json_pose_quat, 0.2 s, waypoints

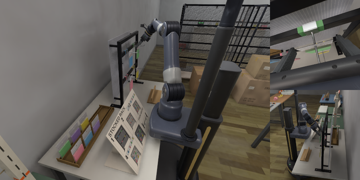R 421 -472 463, 63 3 -78, 4 -100 0, 99. Base. Camera 87 706 749, 25 -81 -53, -95 -30 1
{"arm": {"position": [0.421, -0.472, 0.463], "rotation": [0.008, -0.943, -0.019, -0.332], "gripper": 0.099}, "base": [0.000, 0.000, 0.000]}

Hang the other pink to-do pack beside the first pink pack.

{"arm": {"position": [0.391, -0.468, 0.490], "rotation": [0.006, -0.942, -0.029, -0.334]}}
